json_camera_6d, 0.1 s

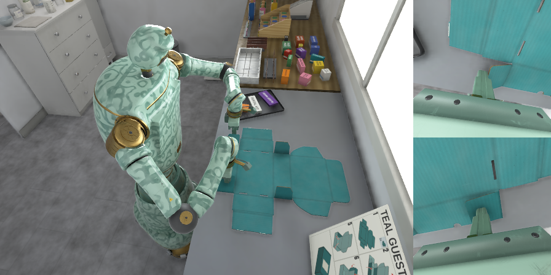R 85 178 1073, 7 69 72, -18 72 -67, 0. L 135 -23 1242, 7 69 72, -17 72 -68, 0. Base. Camera 927, -7 -70 -72
{"right": {"position": [0.085, 0.178, 1.073], "rotation": [0.981, 0.083, -0.175, -0.181, 0.722, -0.668], "gripper": 0.000}, "left": {"position": [0.135, -0.023, 1.242], "rotation": [0.983, 0.077, -0.164, -0.169, 0.717, -0.677], "gripper": 0.000}, "base": [0.000, 0.000, 0.000]}

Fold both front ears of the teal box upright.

{"right": {"position": [0.087, 0.185, 1.082], "rotation": [0.981, 0.081, -0.176, -0.180, 0.724, -0.666], "gripper": 0.000}, "left": {"position": [0.135, -0.023, 1.241], "rotation": [0.984, 0.076, -0.164, -0.168, 0.716, -0.677], "gripper": 0.000}, "base": [0.000, 0.000, 0.000]}
